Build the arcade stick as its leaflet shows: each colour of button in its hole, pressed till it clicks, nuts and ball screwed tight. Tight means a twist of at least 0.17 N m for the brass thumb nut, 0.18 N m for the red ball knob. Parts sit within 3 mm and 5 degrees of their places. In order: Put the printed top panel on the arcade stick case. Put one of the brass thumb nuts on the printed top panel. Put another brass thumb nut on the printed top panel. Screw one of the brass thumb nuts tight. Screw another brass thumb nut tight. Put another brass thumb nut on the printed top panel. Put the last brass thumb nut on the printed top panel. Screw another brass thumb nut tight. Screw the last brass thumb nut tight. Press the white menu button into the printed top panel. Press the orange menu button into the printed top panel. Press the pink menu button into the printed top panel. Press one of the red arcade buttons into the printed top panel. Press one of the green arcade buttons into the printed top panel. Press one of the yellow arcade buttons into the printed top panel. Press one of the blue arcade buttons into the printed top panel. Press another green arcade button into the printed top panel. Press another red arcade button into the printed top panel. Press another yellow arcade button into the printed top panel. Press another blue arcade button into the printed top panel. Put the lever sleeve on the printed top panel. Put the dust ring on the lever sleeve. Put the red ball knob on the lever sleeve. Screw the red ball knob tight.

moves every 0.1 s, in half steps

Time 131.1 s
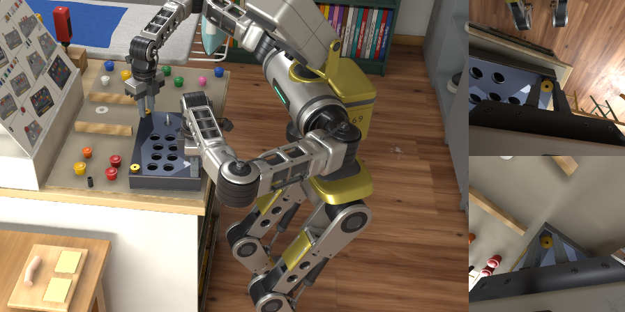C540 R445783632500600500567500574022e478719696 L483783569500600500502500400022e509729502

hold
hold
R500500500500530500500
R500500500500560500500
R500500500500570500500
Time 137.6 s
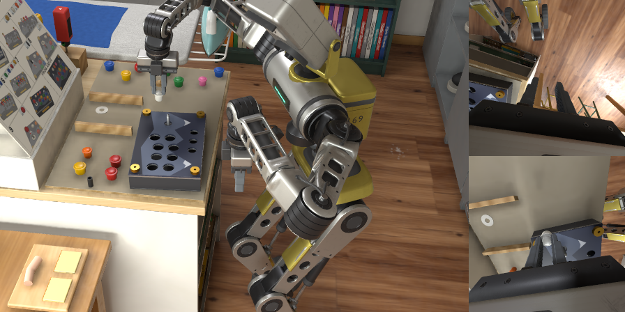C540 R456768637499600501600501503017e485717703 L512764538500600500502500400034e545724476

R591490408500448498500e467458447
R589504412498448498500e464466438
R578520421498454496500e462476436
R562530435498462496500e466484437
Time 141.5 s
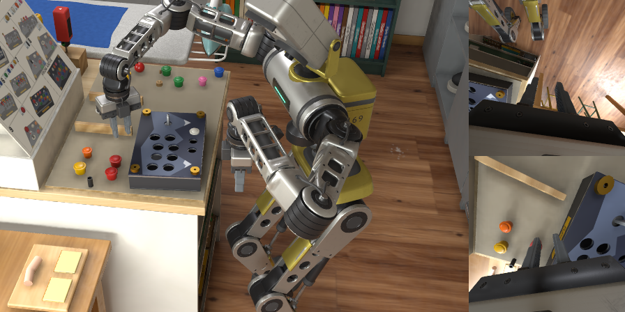C540 R428780603501600501586499550025e464717667 L512764538500600500502500400034e545723476

R389514480
R401516481
R421518483
R447520489
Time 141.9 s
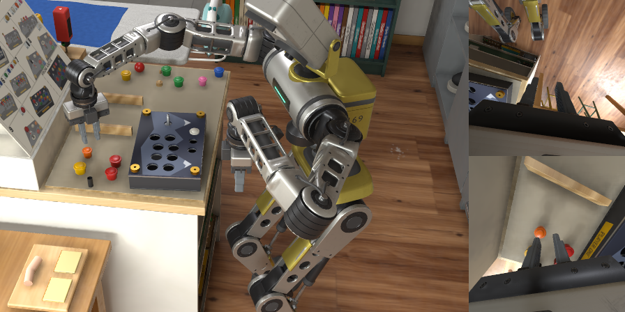C540 R408784600501600500586499550025e461724649 L512764538500600500502500400034e545723476

R471520493
R488512497
R496504498
hold
hold
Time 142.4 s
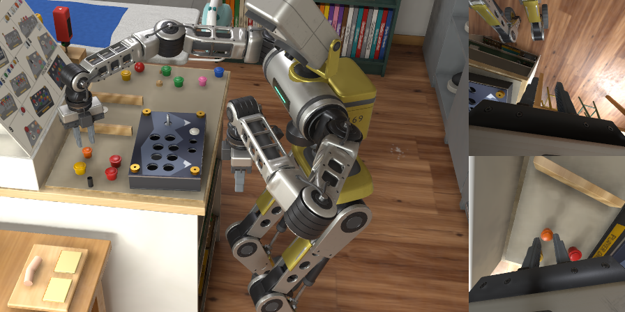C540 R406786599501600500586499550025e461726645 L512764538500600500502500400034e545723476

hold
R500512500
R500524498
R500526498
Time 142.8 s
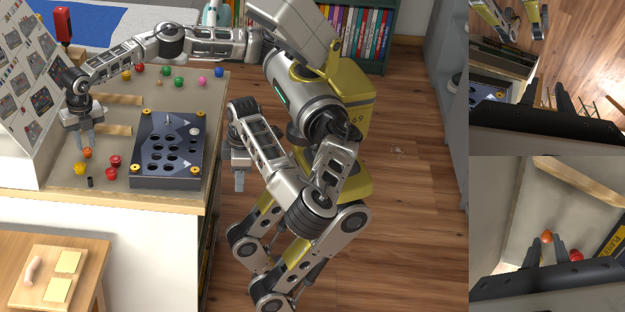C540 R406789599500600500586499550025e461728645 L512764538500600500502500400034e545724476

R500522498
R500512500
R500504500
hold
R500500500500500500483
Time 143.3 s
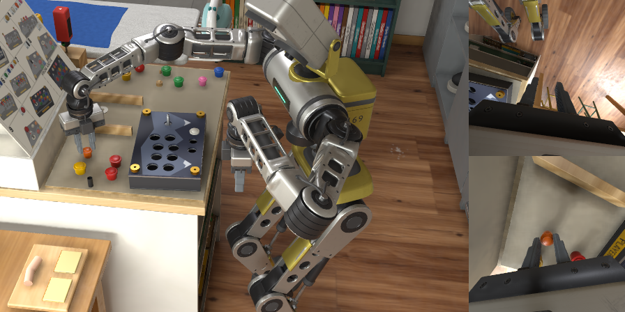C540 R406791599500600500586500550025e461729644 L512764538500600500502500400034e545724476

hold
hold
hold
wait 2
R504482500
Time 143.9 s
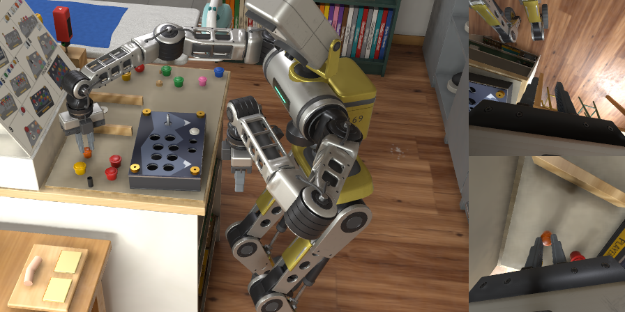C540 R406791599500600500586499550017e461729644 L512764538500600500502500400034e545724476

R514462501
R544448502500498502500
R578444503
R600448507500498498500e515446574
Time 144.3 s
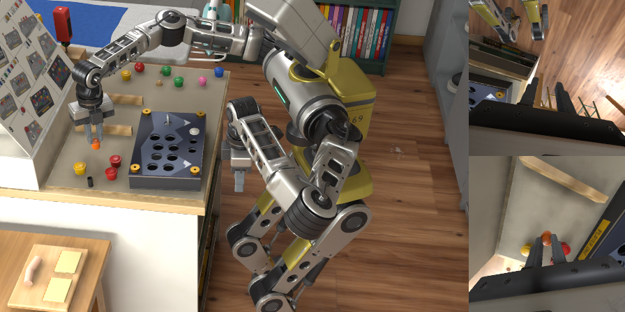C540 R415781599499600500586501551017e462721654 L512764538500600500502500400034e545724476

R612458508500498498500
R618468507500498498500
R620474505500498498500
R622482505500496496500
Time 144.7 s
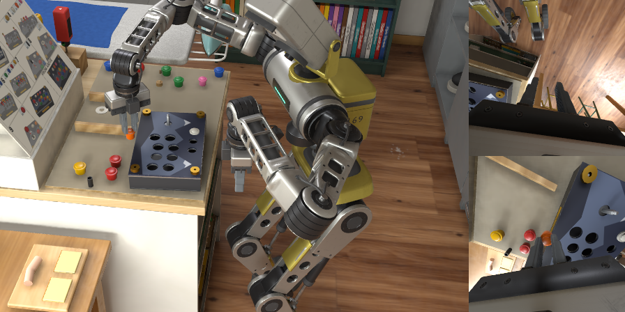C540 R440774601499600500585501553017e466712668 L512764538500600500502500400034e545724476

R622490507
R622492507500498498500
R618494505
R604498506500498498500e510480505
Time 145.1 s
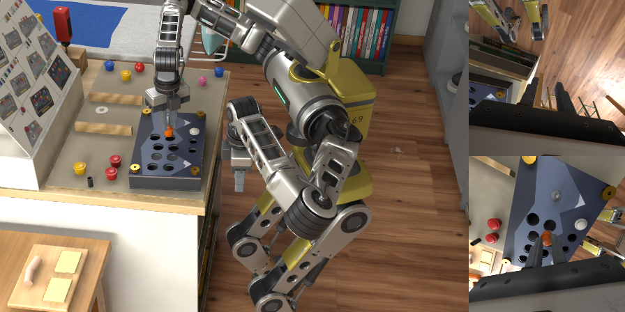C540 R464772602499600500584501554017e469709674 L512764538500600500502500400034e545724476

R584502504e506482499
R558510503500498498500
R534514501
R514510499
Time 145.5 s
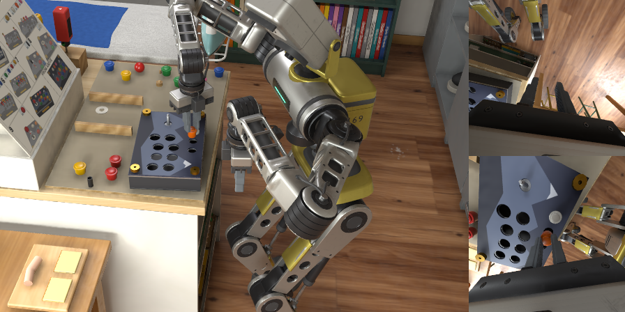C540 R480773603500600500583500555017e470706673 L512764538500600500502500400034e545724476

hold
R500502500
hold
hold
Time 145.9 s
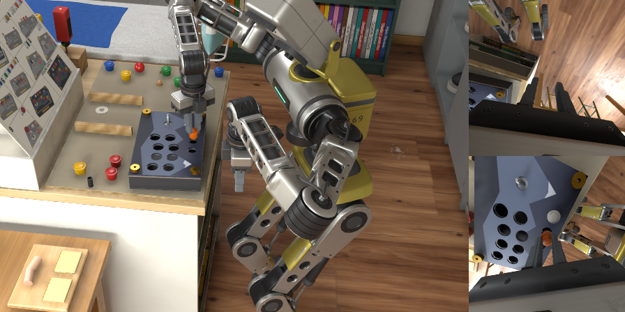C540 R481774603500600500583500555017e470707673 L512764538500600500502500400034e545724476

hold
R500512500
R498528502
R498534502
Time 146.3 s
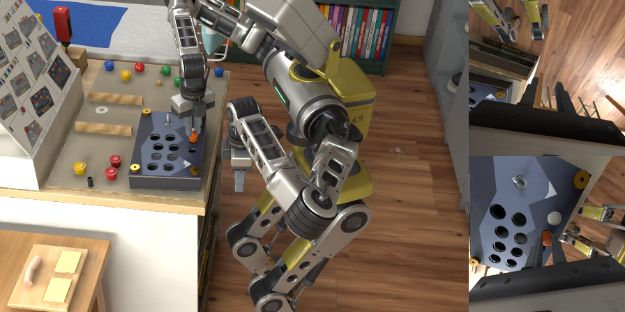C540 R480778603500600500583500556017e469708673 L512764538500600500502500400034e545724476

R500532500
R500528500
R500526500
R500516500
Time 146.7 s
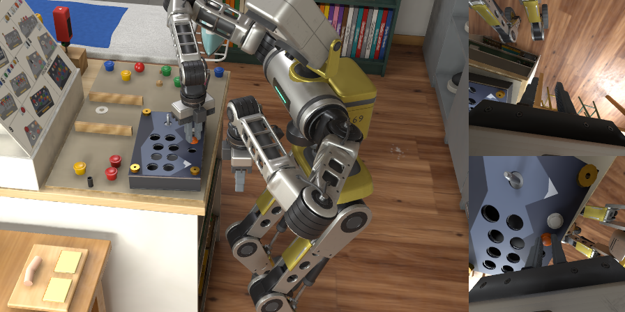C540 R481782603499600500583501555017e468710672 L512763538500600500502500400034e545723476

hold
hold
R500506500
R500500500500500498510
R500498500500500498507
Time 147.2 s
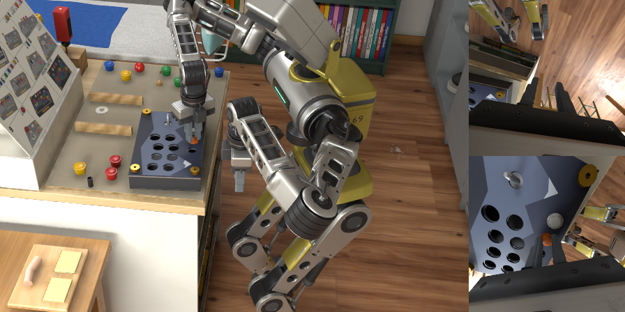C540 R481782603500600500583500555027e468711672 L512764538500600500502500400034e545724476

hold
hold
R500496502
R501484510
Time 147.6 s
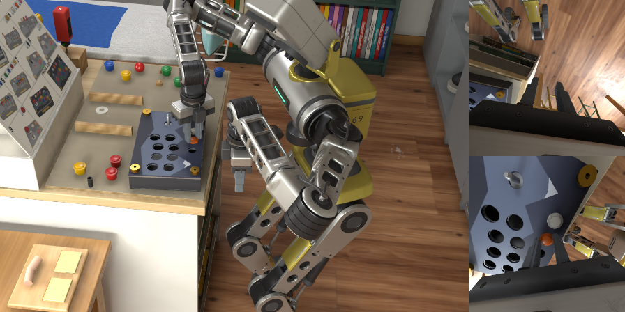C540 R481782603500600500583500555024e468710672 L512764538500600500502500400034e545724476

R502470522
R503470557
R502480591
R504492611e561524618
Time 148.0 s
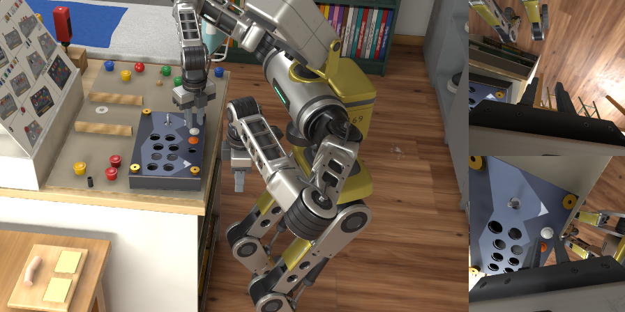C540 R481776615500600500583500555024e474711686 L512764538500600500502500400034e545724476

R501498619
R493502618
R485506619502500500500
R487510623
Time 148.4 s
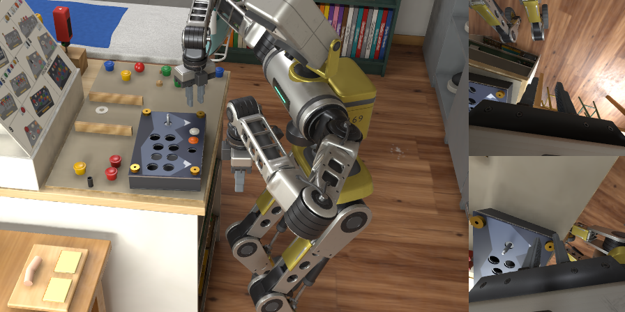C540 R480776641500600499583500555024e494723712 L512764538500600500502500400034e545724476

R494514626
R506516625
R517516624e634596533
R521516618e627572514
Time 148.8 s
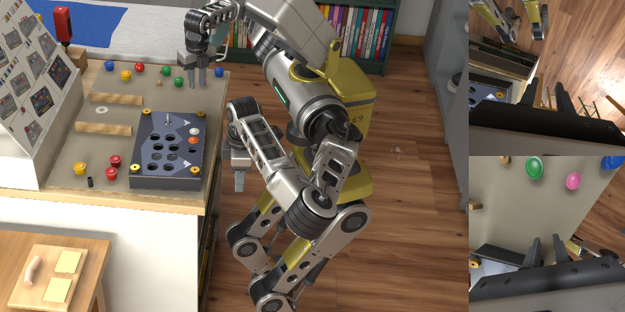C540 R481779668500600499583500555024e522744724 L512764538500600500502500400034e545724476

R518516612e618532505
R513516602e602498501
R506516585e576482499
R501518556e544476498
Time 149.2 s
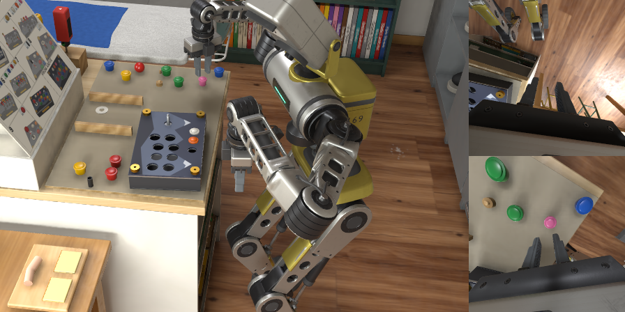C540 R484783689500600499583500555024e544747724 L512764538500600500502500400034e545724476

R499520532e524478498
R499514514e516484501
hold
hold
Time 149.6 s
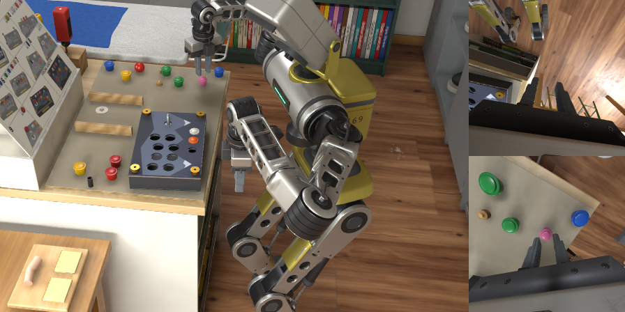C540 R484786693500600500583500555024e548743724 L512764538500600500502500400034e545724476

hold
hold
R498512500
R496524500
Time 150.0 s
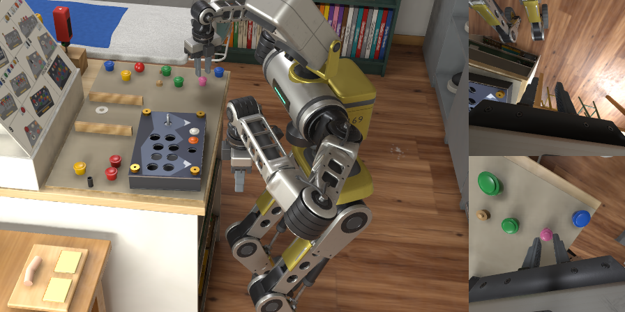C540 R484788693500600500583500555024e548743724 L512764538500600500502500400034e545724476

R498526500
R500520500
R500512500
hold
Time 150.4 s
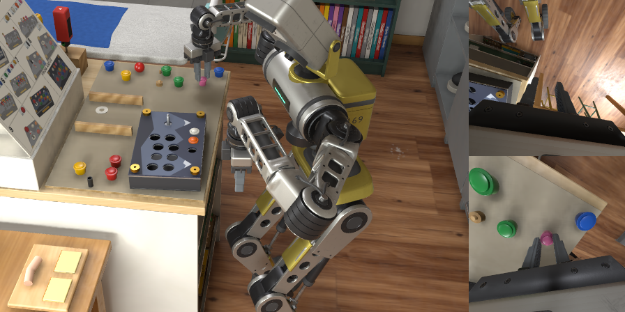C540 R483791693500600500583500555024e548743724 L512764538500600500502500400034e545724476

R500500500
R500500500500500500484
hold
hold
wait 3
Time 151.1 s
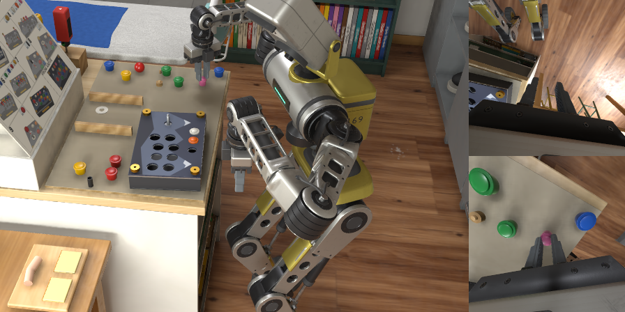C540 R483791693500600500583500555017e548743724 L512764538500600500502500400034e545724476

R500482496
R499462484
R498452452
R497452421
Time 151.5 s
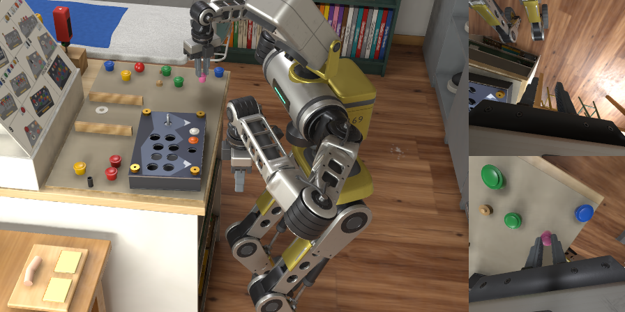C540 R483784688500600500583500555017e544742725 L512764538500600500502500400034e545724476

R491460401500498500500
R486468390
R485470384
R487470382
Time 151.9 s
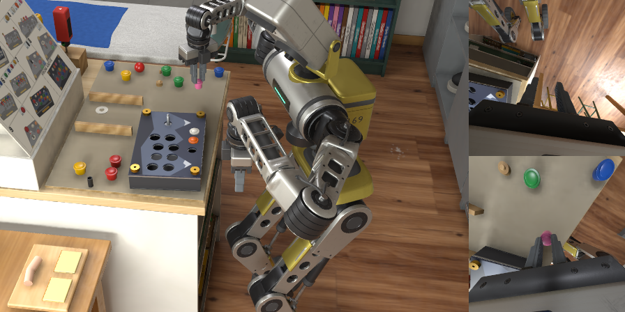C540 R481776665500600501583500556017e519736724 L512764538500600500502500400034e545724476

R497472379498498500500
R505474378e366458431
R507478378e375450416
R505484380
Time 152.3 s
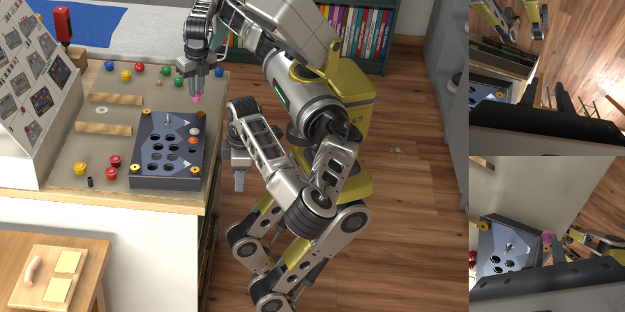C540 R481770639499600501582500557017e489727709 L512764538500600500502500400034e545723476

R501494380
R499502377
R497504379498498500500
R495504383
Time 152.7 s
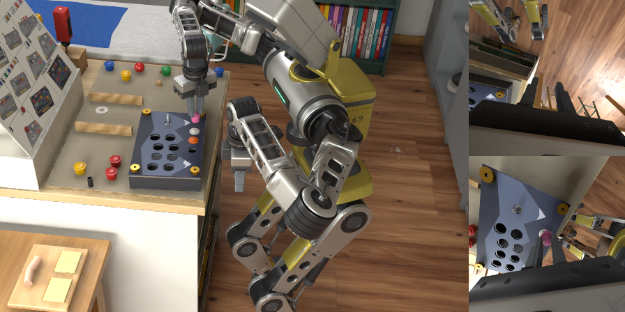C540 R481770613500600501582500557017e469721683 L512764538500600500502500400034e545724476

R496508397
R496512415498500500500
R495516443
R497518468
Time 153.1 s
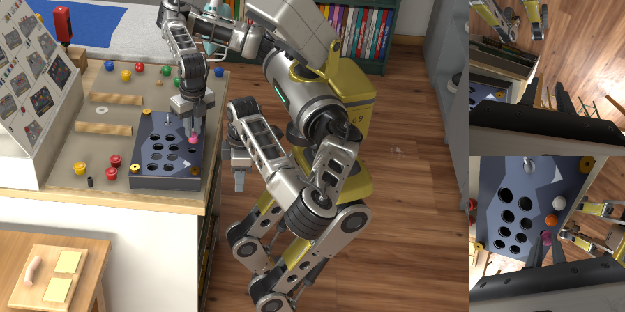C540 R481772595500600501582500558017e463721664 L512764538500600500502500400034e545724476

R497512488
hold
hold
R500500500
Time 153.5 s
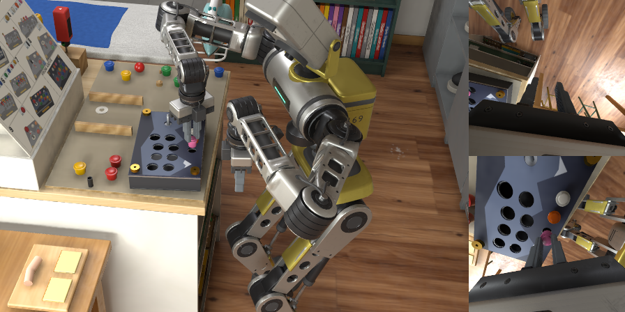C540 R480774593500600500582500558017e463721663 L512764538500600500502500400034e545724476

hold
hold
R500514498
R500528498
R500534498e498510500
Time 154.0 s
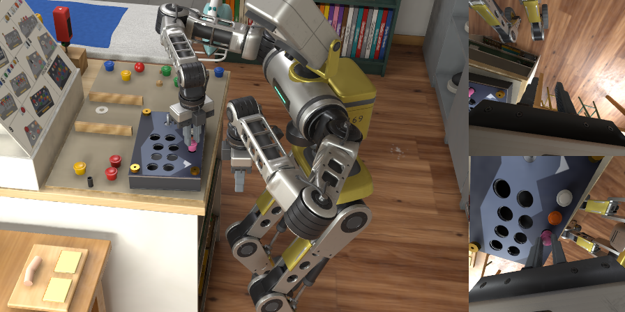C540 R480778593500600500582500558017e462723663 L512764538500600500502500400034e545724476

R500532500
R500528500
R500526500
R498516500
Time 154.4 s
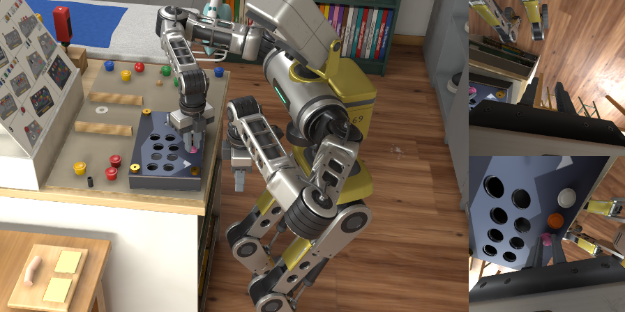C540 R481782593499600500582501558017e462725662 L512763538500600500502500400034e545724476

hold
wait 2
R500506500
R500500500500500498510
R500498500500500498508
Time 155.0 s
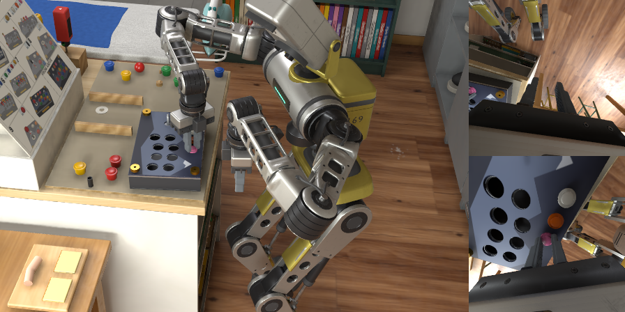C540 R480782593500600500582500558027e462725663 L512764538500600500502500400034e545724476

hold
hold
R498496500
R490482499
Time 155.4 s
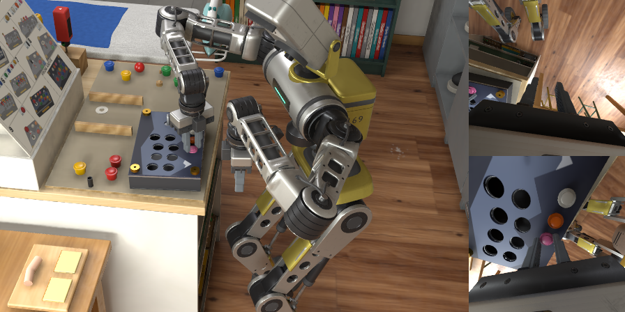C540 R480782593500600500582500558025e462725663 L512764538500600500502500400034e545724476

R474470500500500500505
R438476496
R400490495
R380504495
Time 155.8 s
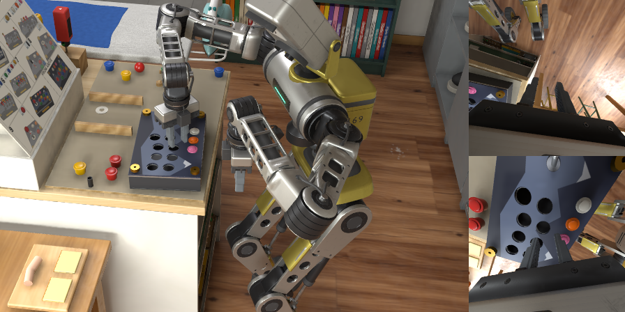C540 R467777592500600500582500558030e463724664 L512764538500600500502500400034e545724476

R374510494
R374512494
R378512495
R392518496
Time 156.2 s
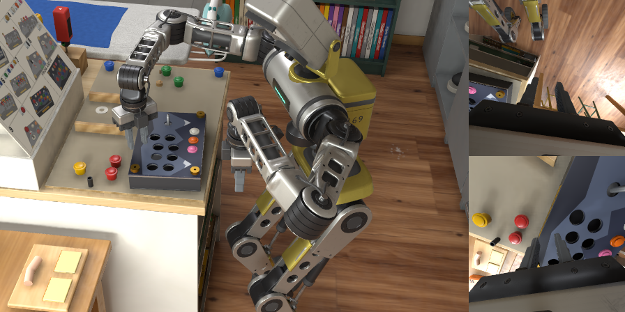C540 R440779591501600500582499558030e462727660 L512764538500600500502500400034e545724476

R412524496
R444530497
R474530498
R492518497
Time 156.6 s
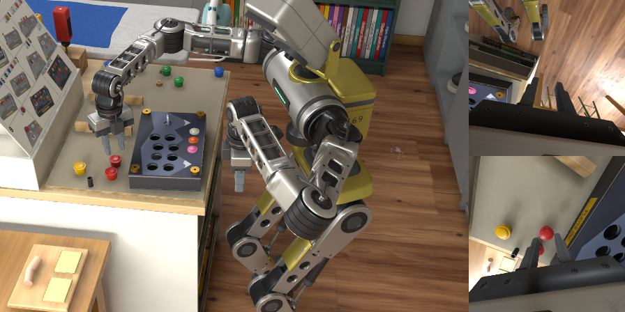C540 R427785591501600500582499558030e461730654 L512764538500600500502500400034e545724476

R498506498
hold
hold
hold
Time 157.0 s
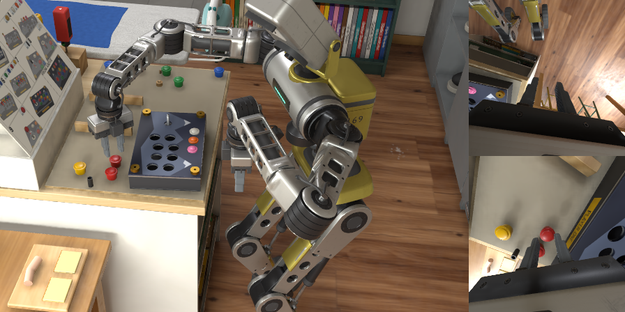C540 R427786590500600500582500558030e461731654 L512764538500600500502500400034e545724476

R502512500
R502524500
R502526500
R500520500
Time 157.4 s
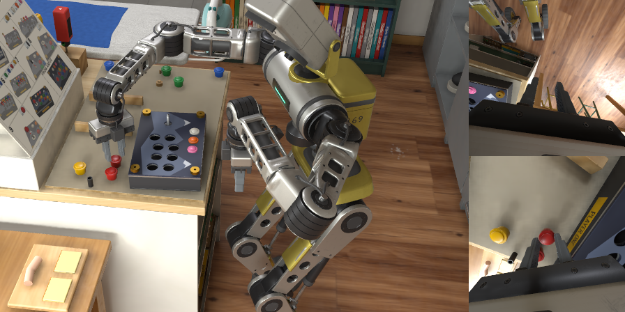C540 R427790590500600500582500558030e461732654 L512764538500600500502500400034e545724476

R500512502
hold
hold
R500500498500500500481
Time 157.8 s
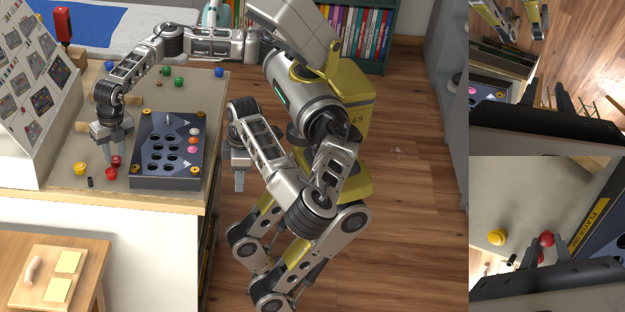C540 R427791591500600500582500558030e461733654 L512764538500600500502500400034e545724476

hold
R500500500
hold
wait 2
R500482500
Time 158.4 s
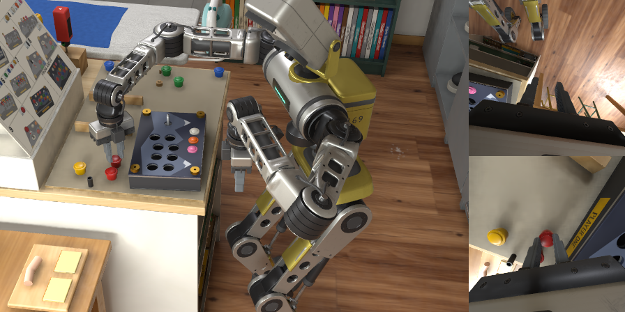C540 R427791591500600500582500558023e461733654 L512764538500600500502500400034e545724476

R504460502
R519434508
R539422516e507456533
R568434526e509460549
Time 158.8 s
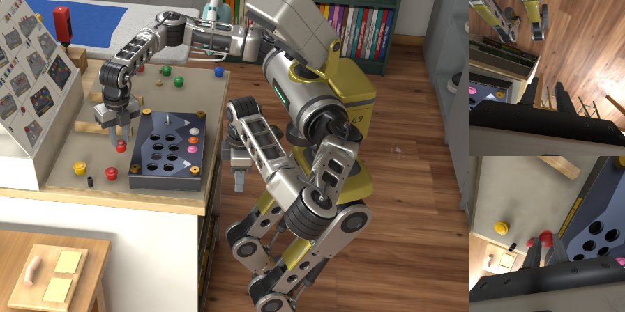C540 R431779592500600500582500558023e461727658 L511764538500600500502500400034e545724476

R591456539
R600474544
R601486542
R589496536
